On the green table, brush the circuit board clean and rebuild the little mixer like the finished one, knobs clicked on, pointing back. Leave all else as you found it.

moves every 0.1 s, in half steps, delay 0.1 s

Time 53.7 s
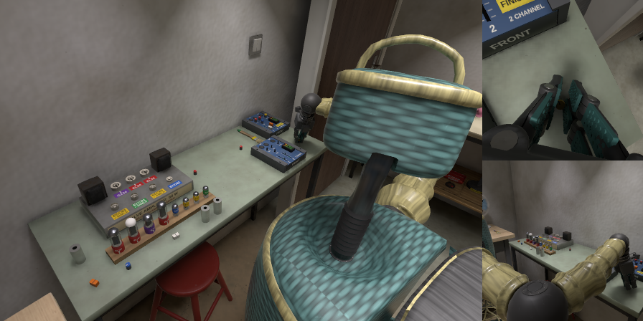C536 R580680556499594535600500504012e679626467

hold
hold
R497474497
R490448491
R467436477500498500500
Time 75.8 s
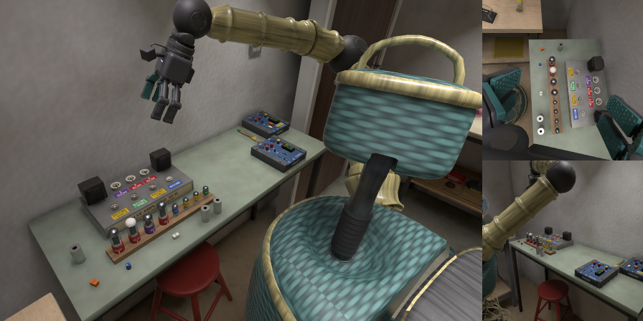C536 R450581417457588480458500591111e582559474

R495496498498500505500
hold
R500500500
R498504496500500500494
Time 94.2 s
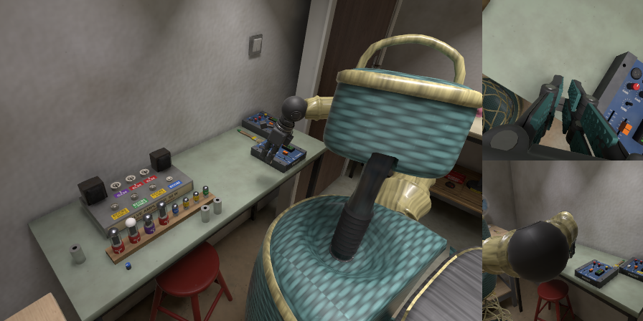C536 R536660486472595514549501587011e671600467

R567502572501530497500
R563508567502528499500
R543522547502520499500
R521532524501510497500
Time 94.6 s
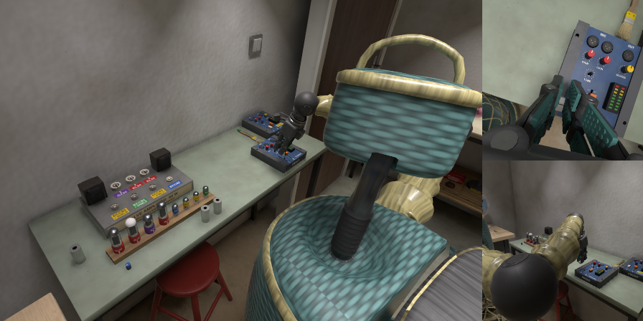C536 R550661502476595520567501575011e681612462

R506522508
hold
hold
hold
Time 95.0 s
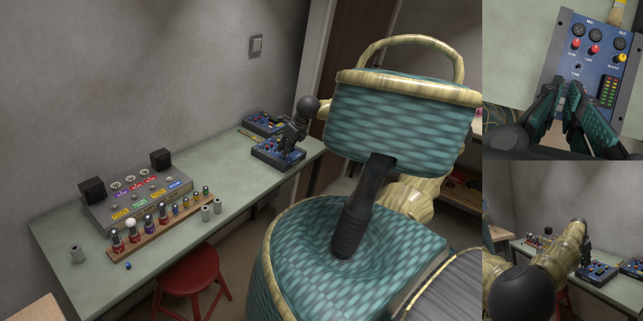C536 R553665505478595521570500572011e682615462

R498500501
hold
hold
R498500501
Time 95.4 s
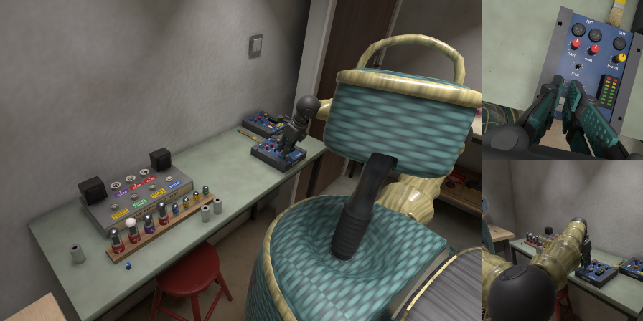C536 R553665505478595521570500572011e682615462

hold
hold
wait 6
R499508498
R501516497503500501500
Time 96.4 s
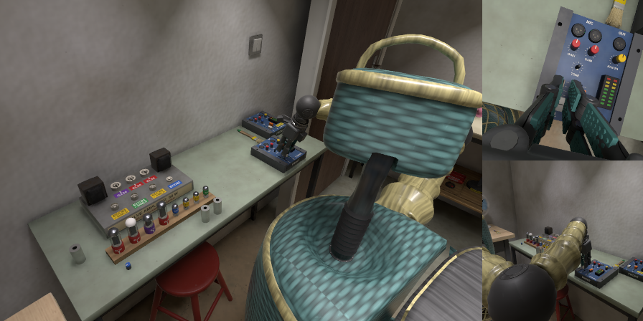C536 R553666505478595521570500572011e682615462

R501518497
R501516497
R499514498
R498514501
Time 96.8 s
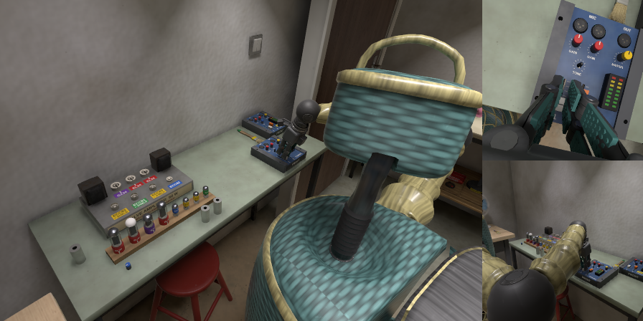C536 R553670505477595522570500572011e683617462

R498518501
R498522501
hold
hold
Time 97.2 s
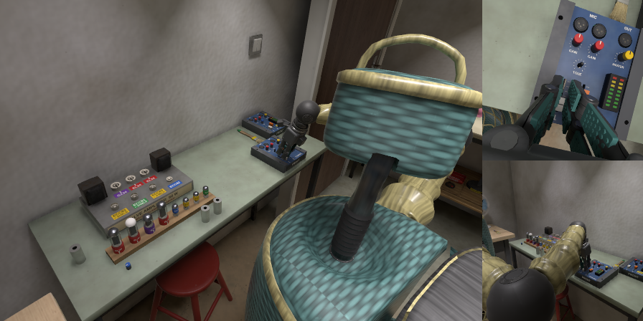C536 R553670505477595523570499572011e683617462

R498510501
R499502498498500501510
R499500498
hold
hold
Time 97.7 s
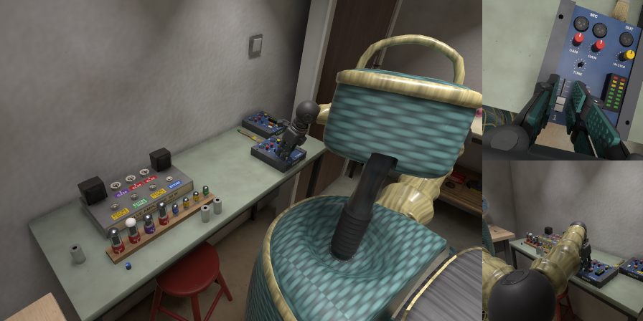C536 R553670505477595522570500572021e683617462

R497494499
R497472497
R490450491
R463452470502496499500
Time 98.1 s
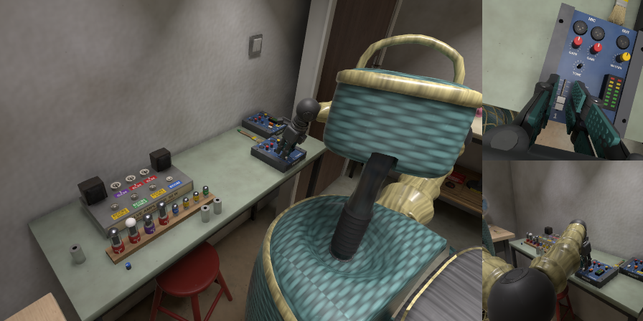C536 R553666505477595522570500572021e683616462

R437468448503490501504
R423482435501488502500
R420488429501488502503
R420492427501486502500e437432524
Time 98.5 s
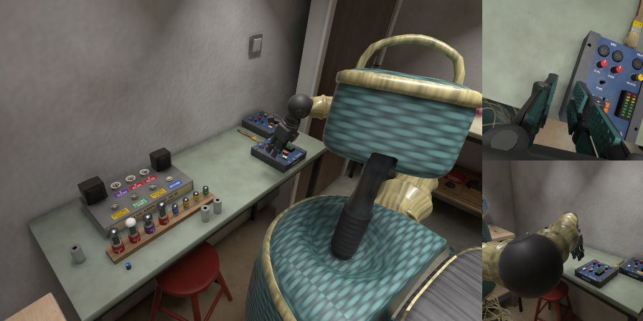C536 R540660493475594522565500576027e675603465

R420492427501486502500
R422492427499488503500
R422492427498488501504
R421492425498486501500
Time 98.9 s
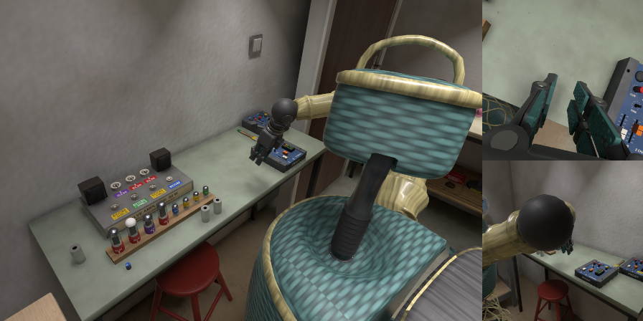C536 R523658478473594520558499582030e660587470

R421494425498486501500
R423492424498488501500
R424492423497488499504e402448511
R424492423497486499500
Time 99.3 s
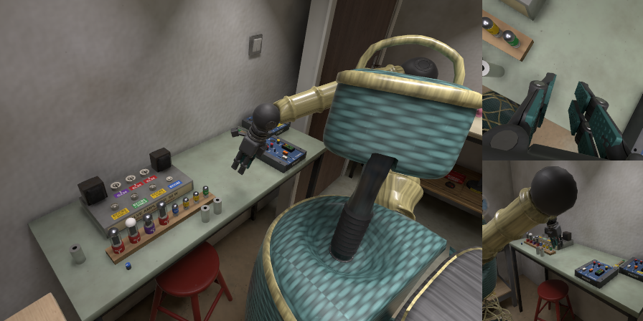C536 R506657462472594517550499587034e639572472

R424494423497486497500
R424492423497486497500
R424492421497486497504
R426492422497488497500
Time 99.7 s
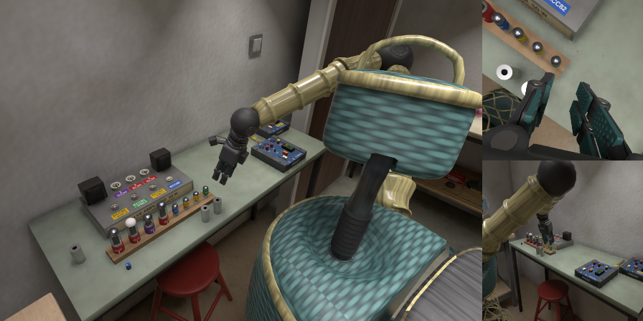C536 R490655445473595513541499591038e616561473

R427492420496488495500
R428492422498486494500
R428494422497486493503
R428492422495488493500e393488484
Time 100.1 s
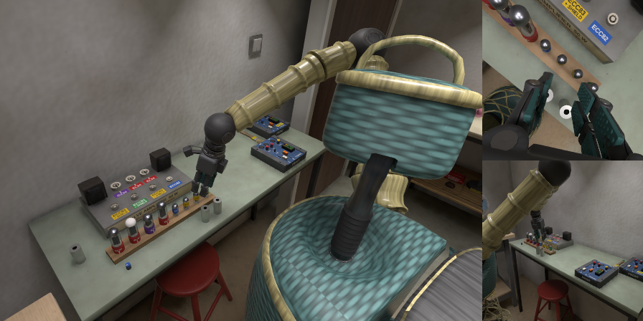C536 R475653428477597509532499595041e593553469

R429492419495488493500e397492482
R432492420497486493500e397494476
R434492419496486491500
R434494419496488491500
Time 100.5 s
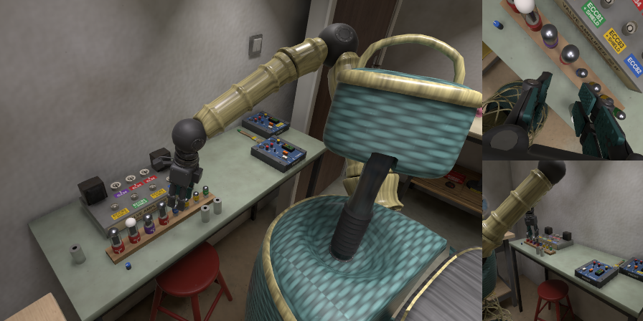C536 R460652411483598504523500597042e569550464

R433496418498488490500
R435500417498488490500
R435508417497486488500
R439524422497488488500
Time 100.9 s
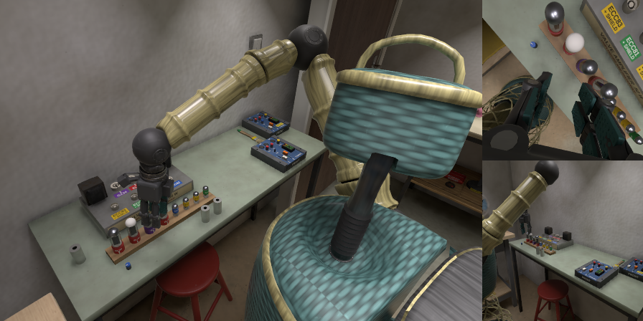C536 R445651393491600501514500599042e546550456

R444540428498490490500
R453560439499490492500
R465576454499492492500
R480574474
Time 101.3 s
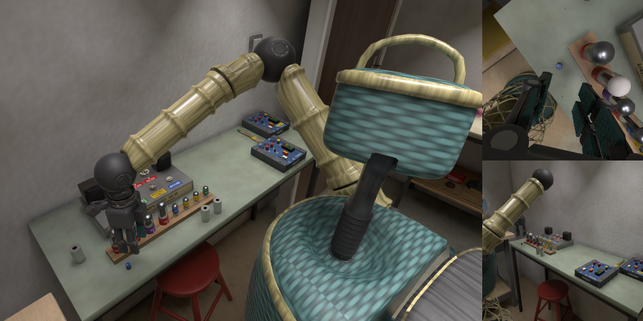C536 R434662378499600500505500600042e524557447

R493560488
R498534496
hold
R501500502
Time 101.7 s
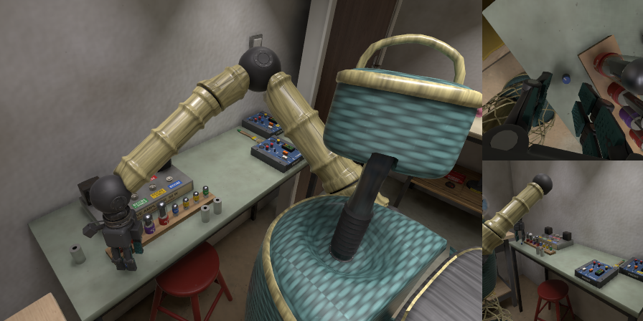C536 R432673375500600500505500600042e515563444

hold
hold
hold
hold
R503500501
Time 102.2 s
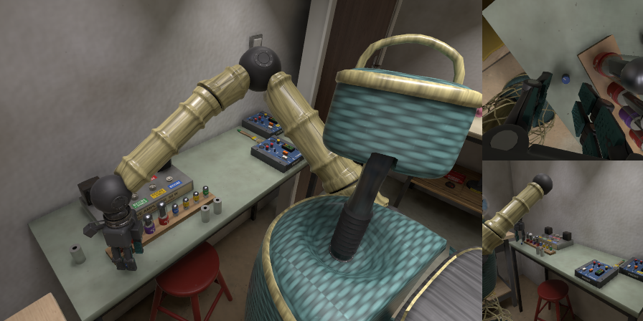C536 R432672375500600500505500600042e515562445

hold
R500500500
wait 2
R500506500500506500494
R499516498500512500488
